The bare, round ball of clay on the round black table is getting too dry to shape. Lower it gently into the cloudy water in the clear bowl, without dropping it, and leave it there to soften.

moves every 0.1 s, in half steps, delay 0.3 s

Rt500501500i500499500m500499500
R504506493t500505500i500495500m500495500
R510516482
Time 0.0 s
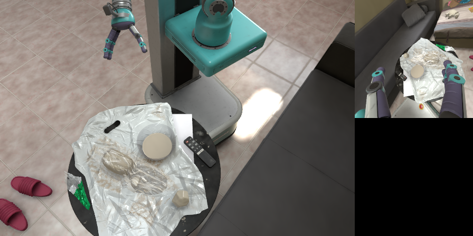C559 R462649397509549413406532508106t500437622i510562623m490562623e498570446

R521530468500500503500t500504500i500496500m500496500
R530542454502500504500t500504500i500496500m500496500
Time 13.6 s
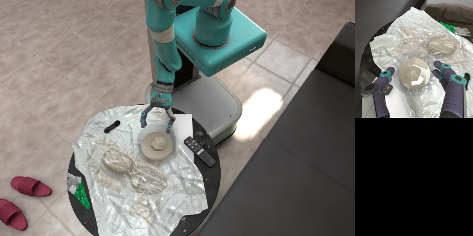C559 R484702361482572433403500525074t500455622i510544623m490543623e493595398

done
